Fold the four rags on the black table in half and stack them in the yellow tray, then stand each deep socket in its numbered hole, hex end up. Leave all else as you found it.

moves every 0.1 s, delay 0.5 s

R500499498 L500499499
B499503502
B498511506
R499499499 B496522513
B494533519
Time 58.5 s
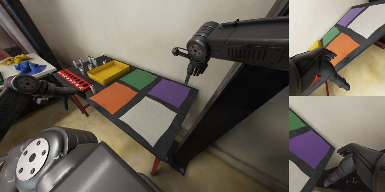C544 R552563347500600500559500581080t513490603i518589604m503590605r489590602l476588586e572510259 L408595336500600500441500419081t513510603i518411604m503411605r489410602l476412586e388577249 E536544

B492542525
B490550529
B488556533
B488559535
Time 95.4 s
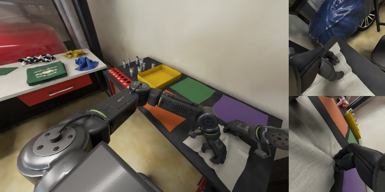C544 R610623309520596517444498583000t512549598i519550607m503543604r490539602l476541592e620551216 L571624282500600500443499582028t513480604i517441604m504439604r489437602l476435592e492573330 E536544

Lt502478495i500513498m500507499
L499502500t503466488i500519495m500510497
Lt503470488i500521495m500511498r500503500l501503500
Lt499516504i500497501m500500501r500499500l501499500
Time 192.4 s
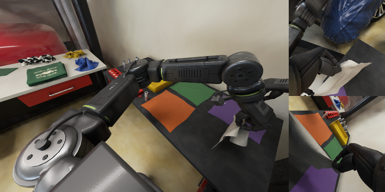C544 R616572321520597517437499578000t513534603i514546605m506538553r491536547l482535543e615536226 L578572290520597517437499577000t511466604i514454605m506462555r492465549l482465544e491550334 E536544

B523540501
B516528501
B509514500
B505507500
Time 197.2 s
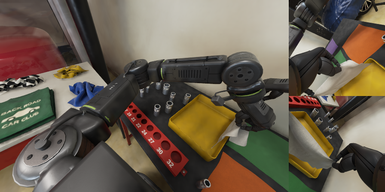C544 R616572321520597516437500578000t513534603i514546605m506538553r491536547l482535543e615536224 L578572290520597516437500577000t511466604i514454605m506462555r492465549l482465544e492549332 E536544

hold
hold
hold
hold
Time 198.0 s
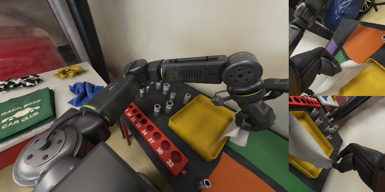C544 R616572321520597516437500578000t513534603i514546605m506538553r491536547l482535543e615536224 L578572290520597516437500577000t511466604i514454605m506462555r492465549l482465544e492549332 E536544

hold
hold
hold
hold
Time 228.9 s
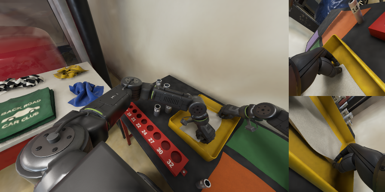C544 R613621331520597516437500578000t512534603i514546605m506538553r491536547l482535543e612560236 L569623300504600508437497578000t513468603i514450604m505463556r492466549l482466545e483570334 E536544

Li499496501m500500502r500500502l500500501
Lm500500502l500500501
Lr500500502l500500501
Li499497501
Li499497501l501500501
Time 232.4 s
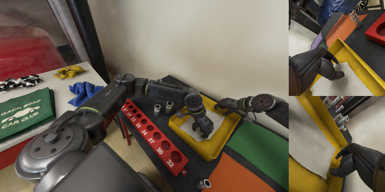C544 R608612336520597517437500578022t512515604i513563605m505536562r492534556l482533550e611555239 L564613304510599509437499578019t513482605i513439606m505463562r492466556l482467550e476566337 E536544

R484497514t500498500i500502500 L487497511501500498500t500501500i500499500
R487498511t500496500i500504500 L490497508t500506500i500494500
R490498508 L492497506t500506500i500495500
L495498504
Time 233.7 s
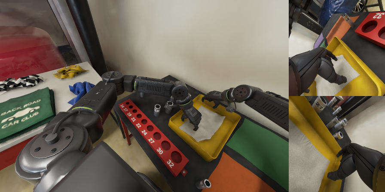C544 R596610348520597517437500578036t512506604i512573605m505536562r492534556l482533550e603554251 L555611313514598510437501578037t512495605i513427606m505463562r492466556l482467550e463565339 E536544

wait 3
R501501498 L500502499
R502504497 L501504498
R504508496 L502508498
R505511495 L502511497
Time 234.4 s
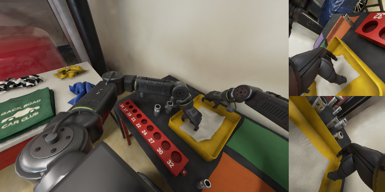C544 R596610348520597517437500578036t512506604i512573605m505536562r492534556l482533550e603554250 L556611313514598510437501578038t512495605i513427606m505463562r492466556l482467550e464565339 E536544

R506515494 L503516497
R506517494 L503518496
R505518494 L503519496
R503517495e499510501 L502517497
R502514497e498508502 L501514498
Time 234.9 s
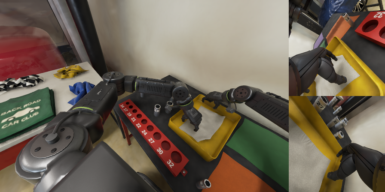C544 R597611347520597517437500578036t512506604i512573605m505536562r492534556l482533550e603555250 L556612313514598510437501578038t512495605i513427606m505463562r492466556l482467550e464566339 E536544

R500511498e497505503 L500511499e502504499
hold
hold
hold
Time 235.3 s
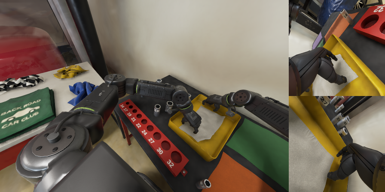C544 R599616346520597517437500578036t512506604i512573605m505536562r492534556l482533550e604558249 L557617312514598510437501578038t512495605i513427606m505463562r492466556l482467550e465569338 E536544

hold
hold
R500500499 L499500499
R500501499 L500501499
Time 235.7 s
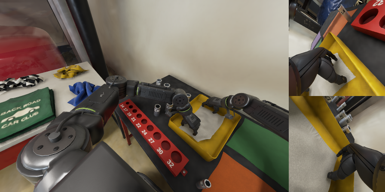C544 R599620345520597517437500578036t512506604i512573605m505536562r492534556l482533550e604559249 L557621312514598510437501578038t512495605i513427606m505463562r492466556l482467550e466570338 E536544

R500502500 L500502499
R500502500 L500502499
R500502500 L500502499
R500503499 L500502499
R500503499 L500502500
R500503499 L500503500
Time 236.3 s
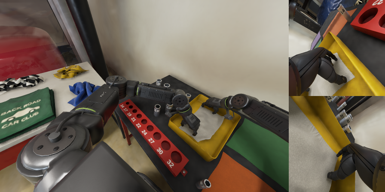C544 R599621345520597517437500578036t512506604i512573605m505536562r492534556l482533550e604560249 L557621312514598510437501578038t512495605i513427606m505463562r492466556l482467550e466570338 E536544

R500503500
R500503500 L500503499t500494500i500506500m500500499r500500499
R500504500t501499500 Lt501488499i501512499m500500497r500500497l500500498
L500502500t501485499i501515499
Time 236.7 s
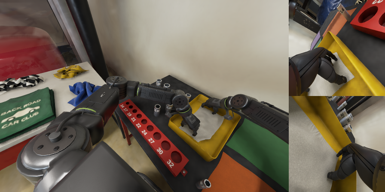C544 R600622346520597517437500578036t512506604i512573605m505536562r492534556l482533550e603561250 L557622311514598510437501578038t512495605i513427606m505463562r492466556l482467550e466571338 E536544

R501503499 Lm500500497
R501502499 Lt501491499i500507499m500500497r500500498l501500498
Lr500500498
Lt501498500i500502500m500500497r500500498l500500498
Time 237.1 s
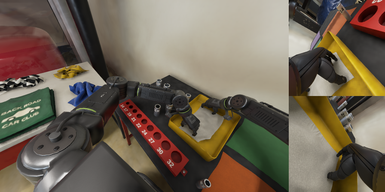C544 R600623346520596517437500578037t512505604i512573605m505536562r492534556l482533550e603561250 L558623312514598511437501578035t512494605i513429606m505463562r492466555l482467550e466571338 E536544

Li500500501m500500499r500499498
Lr500499499
Rt502501501 Lm500500502r500500501l500500501
Lm500500503l500500502
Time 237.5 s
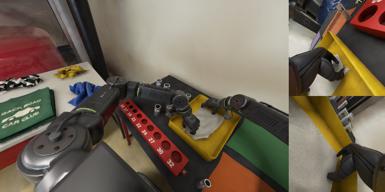C544 R600623346521596516437500578037t512505604i512573605m505536562r492534556l482533550e603562251 L558623312515598511437501578016t512481604i513442604m505463558r492466552l482467547e467571338 E536544

Lr500500502
Rt501503500i500497500 Lt501496500i500504499
R501503497t501509500i501491500m501500499r500500498l500500499 Lt501492499i501508498m500500499r500500499l500500499
R501502496t501512500i501487500m501500497l500500498 Lt501488498i501512497m500500497r500500498l501499498
R502502496t501503500i500499500m501500500r500500501l500499500 Lt501488497i501511497
R502502497t501503500i499502500m500500501r500500501l500500501 Lt501490498i501508498m500500497r500500498l501499498
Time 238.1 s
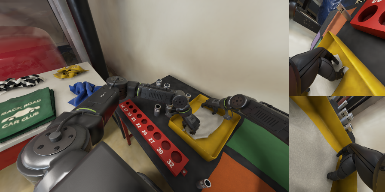C544 R600623346521596516437500578037t512505605i512573605m505536562r492534556l482533550e603561251 L558623312515598510438501578014t512480604i513443605m506463559r492466552l482467547e466571338 E536544

R502502497t502504499i500495499l500500501 L500501499t501493498i501506498m500500498r500500498
R502502496t502509499i501487498m500500498r500500498l500501498 L500501499m500500498l500500498
R502503496t502514498i502482497l501500498 L500502499t501493498i501507498m500499498r500499498
R502502496t502514498i502486497m500500497r500500497l501500498 Lt501495499i501505499
R501502496t502510499i501492499m500500497l501500498 Lt501497500i500503500l500499499
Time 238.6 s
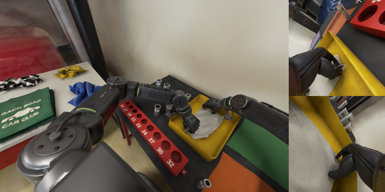C544 R600623346521596516437500578027t511510605i513564605m506536560r492534554l482533549e603561250 L558623312514598510437501578000t513470602i514453603m506463556r492466551l482466546e466571338 E536544

R501502497t502503500i500498501r500500498 Lt501499500i500501500r499499499
Rt501499501i499502502m500500497r500500498l500500498 Lt501500500i500500501m500500501r499499500
Rr500500498l500500498 Lt501501501i500499501m500501502r500500501l500501501
Rr500501499l500501499 Lt501502501i500498501m500501503r500501502l500501502
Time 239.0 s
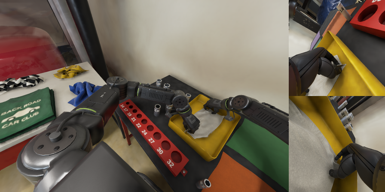C544 R601623345521596517437500578017t511516604i514555604m506536560r492534554l482533549e604561249 L558623312514598510437501578000t513468602i514454603m506463554r492465549l482466544e466571338 E536544

Rm500500501 Lm500501503r500501503l500501503
Rt501498501i499501501m500500502r500501501l500500501 Lt500502501m500500503r500501503l500501503
Rm500500503r500500502l500499502 Li499497501m500500503r500501503
Lt500503501m500500503l501501502
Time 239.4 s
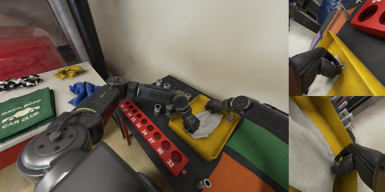C544 R602623344520596517437500578006t512524603i514549604m506537556r492533551l482533546e604562249 L558623312515598510437501578000t512469603i514454604m506462554r491464548l482465543e466571338 E536544

Rt501502500i500496499m500500502r500500502l500500502 Lt501499500i500501500r500500502
Rt502508499i502491498m499500500r500501500l500501500 Lt501494498i501506498m500500499r500499499l501500500
Rt502512497i502487495m500500498r500500498l500501498 L500502500m500500497r500500498l500499498
Rt502512497i502489496 Lr500500498
Rt502510497m500500497r500500498 Lt502491497i502509497m500500497r500500498l500500498
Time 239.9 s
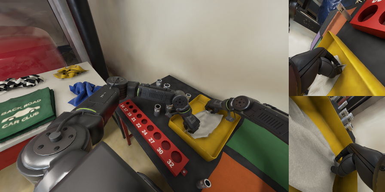C544 R602623344520596517437500578006t512524603i513550605m506536558r492534552l482533547e605562249 L558623312515598510437501578000t512469603i514453604m506463558r492466552l482467547e467571338 E536544

R500502499r500500498l500501498 Lt502490496i502510496r500500498l500499498
Ri501491497m500500497r500500498 Lm500500498
Rr500500498 Lm500500498r500499498l500499498
Rt502509497l500500498
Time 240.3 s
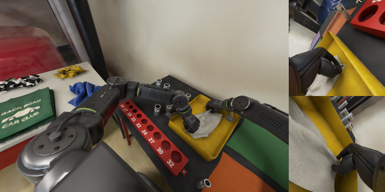C544 R602623344520596517437500578000t512529603i514543603m505536558r492534552l482534546e604562249 L558623312515598510437501578000t512468603i514454604m506463557r492466551l482467546e466571338 E536544

R500503499t502510497i502490496m500501499r500501499 Lm500499498r500499498
Rt502511497m500501499
Rm500501499r499501499 Lr500499499
hold
Ri501489496r499501499
hold
Rt502511496
Rt502512496i502489495
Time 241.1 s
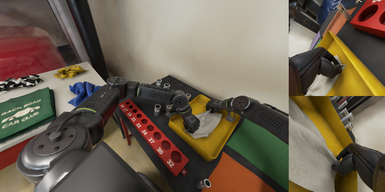C544 R602623344520596517437500578000t512530603i515543604m506538553r492535548l481535543e605562249 L558623312515598510437501578000t512468603i514455604m506462553r492464547l482465543e467571338 E536544

R500502499 L499501499
R500499499 L499498499
R500495499 L500494499
R500490499i502489495 L500489499
R499483499 L500483498
R498477499t502513496 L500478498
R498474499 L500475498500499500500
R499474500 L501474498499499501500
R499475500i502488495 L501475498
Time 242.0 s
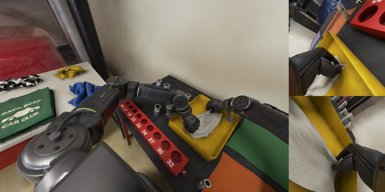C544 R602623344520596517437500578000t512529603i514542604m506538553r491536547l481535542e604561248 L558622312514598510437501578000t512468603i515455604m506462552r492464547l482465543e466571338 E536544

R499477500 L500477498
R499481499 L500481498
R499484499499500501500 L500485499
R499489499 L500489499
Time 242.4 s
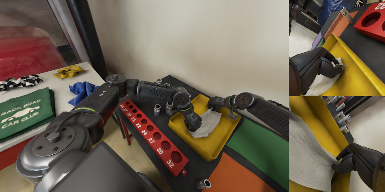C544 R601618344520596517437500578000t512529603i514542604m506538553r491536547l481535542e605558248 L558618311514598510437501578000t512468603i515455604m506462552r492464547l482465543e466569338 E536544

Rt502514496i502488495
hold
Ri502487494
Rt502514495
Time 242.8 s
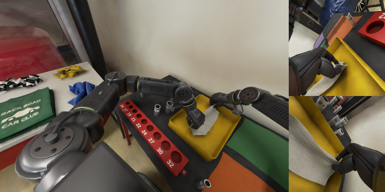C544 R601610344520596517437500578000t512529604i514542605m506538553r491536547l481535542e606555247 L558610311513599510437501577000t512468603i515455604m506462552r492464547l482465543e466565339 E536544

Ri502486494
hold
hold
hold
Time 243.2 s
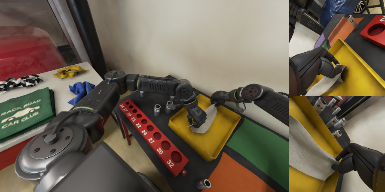C544 R601607344519597516437500578000t512529604i514542605m506538553r491536547l481535542e606554247 L558607311513599510437501577000t512468603i515455604m506462552r492464547l482465543e467564339 E536544

hold
hold
hold
hold
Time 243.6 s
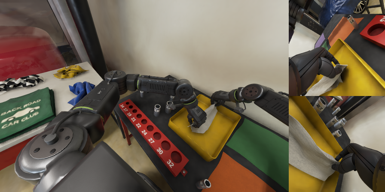C544 R601607344519597516437500578000t511530604i514542605m506538553r491536547l481535542e606554247 L558607311513599510437501577000t512468603i515455604m506462552r492464547l482465543e467564339 E536544

hold
Rt503515495
hold
R499497499e499496502 L499497499e502496500
R499491499e499490502 L499491499e501490500
R499482499e499482502 L499483499e501481500
R500473499e499475501 L500474499e501474500
R500466498e499470501 L500466499e501469500
R500462498e499467501 L500462499e501467500
R499464499e499468501 L500464499e501468500
R499466499e499469502 L499466499e501469500
R499468499e499471502 L499468499e501470500
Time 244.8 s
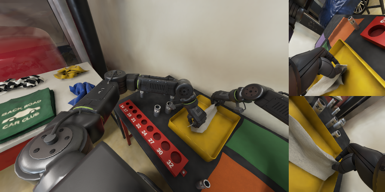C544 R601607344519597516437500578000t511530604i514542605m506538553r491536547l481535542e605553247 L558607311513599509437501577000t512468603i515455604m506462552r492464547l482465543e467564339 E536544

R499469499e499472501 L499469499e501471500
R499471499e499473501 L499471499e501472500
R499472499e499474502 L499473499e501473500
R499474499e499476502 L500475499e501474500
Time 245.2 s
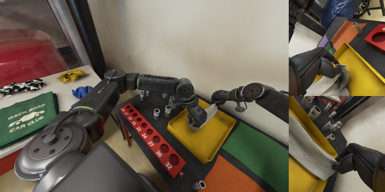C544 R601606344519597516437500578000t511530604i514542605m506538553r491536547l481535542e606552247 L558605311513599510437501577000t512468603i515455604m506462552r492464547l482465543e467563339 E536544

R499478499e499478502 L500479499e501477499
R499485499e499485502 L500485499e502484499
Re499492502 Le502492499
hold
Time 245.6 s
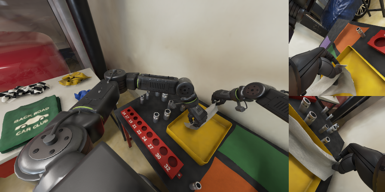C544 R601605344519597516437500578000t511530604i514542605m506538553r491536547l481535542e606552247 L558605311513599510437501577000t512468603i515455604m506462552r492464547l482465543e467563339 E536544

hold
R500499499
L499499499
hold
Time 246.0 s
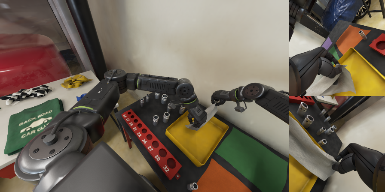C544 R601606344519597516437500578000t511530604i514542605m506538553r491536547l481535542e606552247 L558606311513599510437501577000t512468603i515455604m506462552r492464547l482465543e467562339 E536544

hold
hold
hold
hold
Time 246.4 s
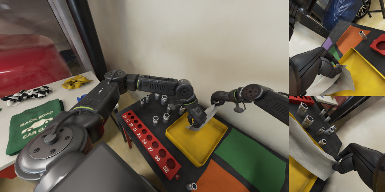C544 R601607344519597516437500578000t511530604i514542605m506538553r491536547l481535542e605553247 L558607311513599510437501577000t512468603i515455604m506462552r492464547l482465543e467564339 E536544

hold
R498497495 L498498496
R496495492501500499500 L496496493
R494493487 L493494488
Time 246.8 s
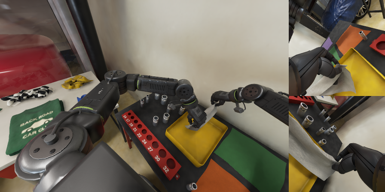C544 R601607344519597516437500578000t511530604i514542605m506538553r491536547l481535542e605553247 L558607311513599510437501577000t512468603i515455604m506462552r492464547l482465543e467564339 E536544

R492491483 L491492484501501499500
R490490477 L487491479
R488490473500499500500 L485491476
R487493470e512486477 L483494475
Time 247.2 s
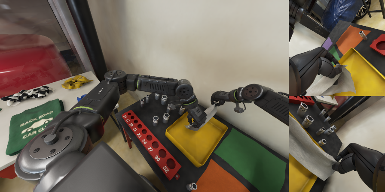C544 R601607344519597516437500578000t511530604i514542605m506538553r491536547l481535542e606553247 L558607311513599510437501577000t512468603i515455604m506462552r492464547l482465543e467564339 E536544

R486495468 L482496476e492494501
R486498468 L481499477
R486500467 L480499478
R486501468 L480500478
